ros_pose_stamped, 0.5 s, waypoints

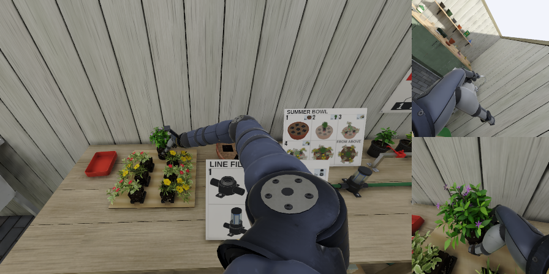R 682 -520 72, 54 39 -74, 58 -81 -1, 47, tips 15 4 125, 15 88 126, 6 44 74, -10 40 66, -21 39 59. L 521 242 551, 79 -61 6, -61 -79 -10, 96, tips 15 12 123, 21 -106 124, 4 -106 125, -13 -107 122, -28 -104 102. Base. Head -55 38. Camera 101 -71 693, 45 -64 -62, -82 -58 0
right_pose: {position: {x: 0.6822, y: -0.5199, z: 0.0721}, orientation: {x: -0.889, y: -0.286, z: -0.340, w: 0.112}}
right_gripper: {position: 0.0474}
right_thumb: {thumb_x: 0.0155, thumb_y: 0.0037, thumb_z: 0.1249}
right_index: {index_x: 0.0151, index_y: 0.0884, index_z: 0.1256}
right_middle: {middle_x: 0.0061, middle_y: 0.0438, middle_z: 0.0740}
right_ring: {ring_x: -0.0103, ring_y: 0.0398, ring_z: 0.0655}
right_little: {little_x: -0.0215, little_y: 0.0394, little_z: 0.0593}
left_pose: {position: {x: 0.5213, y: 0.2423, z: 0.5514}, orientation: {x: 0.636, y: -0.254, z: 0.700, w: 0.203}}
left_gripper: {position: 0.0960}
left_thumb: {thumb_x: 0.0150, thumb_y: 0.0120, thumb_z: 0.1231}
left_index: {index_x: 0.0211, index_y: -0.1056, index_z: 0.1242}
left_middle: {middle_x: 0.0040, middle_y: -0.1062, middle_z: 0.1253}
left_ring: {ring_x: -0.0126, ring_y: -0.1069, ring_z: 0.1215}
left_little: {little_x: -0.0282, little_y: -0.1044, little_z: 0.1022}
base: {forward: 0.0000, left: 0.0000, turn_left: 0.000}
head: {pan: -0.958, tilt: 0.664}

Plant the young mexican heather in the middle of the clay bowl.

right_pose: {position: {x: 0.6880, y: -0.5158, z: 0.0704}, orientation: {x: -0.889, y: -0.285, z: -0.340, w: 0.110}}
right_gripper: {position: 0.0346}
right_thumb: {thumb_x: 0.0152, thumb_y: 0.0138, thumb_z: 0.1240}
right_index: {index_x: 0.0154, index_y: 0.0753, index_z: 0.1248}
right_middle: {middle_x: 0.0061, middle_y: 0.0438, middle_z: 0.0741}
right_ring: {ring_x: -0.0103, ring_y: 0.0402, ring_z: 0.0658}
right_little: {little_x: -0.0207, little_y: 0.0395, little_z: 0.0589}
left_pose: {position: {x: 0.5206, y: 0.2425, z: 0.5516}, orientation: {x: 0.635, y: -0.255, z: 0.700, w: 0.203}}
head: {pan: -0.956, tilt: 0.664}
